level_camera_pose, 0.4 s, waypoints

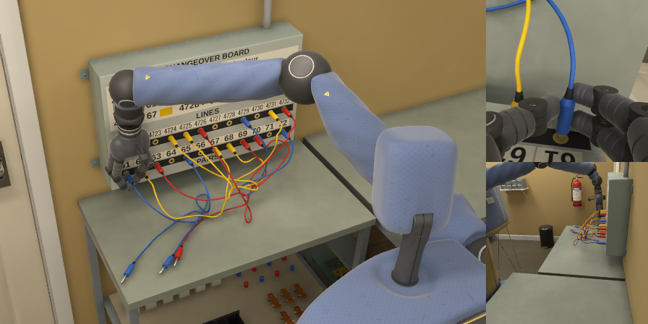R -274 1181 1485, -7 99 11, -84 0 -53, 6, tips 0 -16 175, 15 11 177, -15 13 177. Base. Camera 1312, 2 60 80, 100 -3 0
R432795621493599511416500447006t500500500i500500500m500500500 B500500500

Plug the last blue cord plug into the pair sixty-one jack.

R430795625494599511415500447000t500535479i500472485m500472486 B500500499
